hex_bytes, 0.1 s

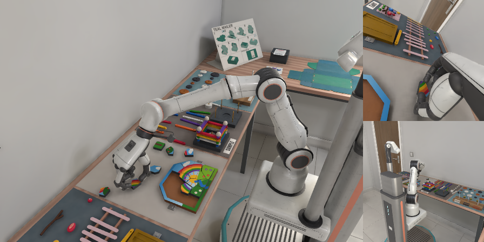R -187 780 700, 2 100 -8, -76 -4 -64, 18, tips 24 38 155, 24 92 156, 9 62 102, -14 57 91, -30 56 82. Camera 787, -1 57 82, 100 1 0

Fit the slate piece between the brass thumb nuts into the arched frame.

7FE8027E2800800800FB48008008008008008008008017F08017FF7E27FF8027EF
